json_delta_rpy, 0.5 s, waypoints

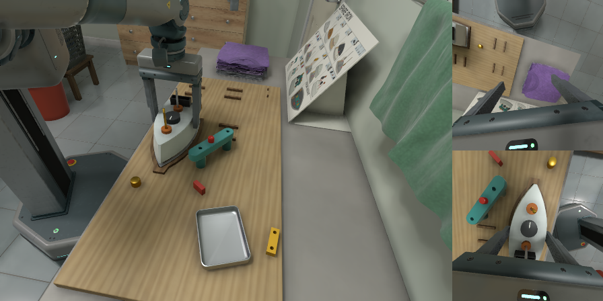R 435 -358 70, 0 0 -100, -90 43 0, 95. L 661 -15 262, 0 0 -100, 0 100 0, 128. Base. Camera 394 -882 448, 24 69 -68, 96 -28 6

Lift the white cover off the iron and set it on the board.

{"right": {"position": {"x": 3.2, "y": 1.4, "z": 127.3}, "rotation": {"roll": -0.1, "pitch": -0.1, "yaw": 0.0}, "grip": 0.67}, "left": {"position": {"x": -0.6, "y": 0.4, "z": 0.5}, "rotation": {"roll": -0.1, "pitch": -0.1, "yaw": 0.0}}}
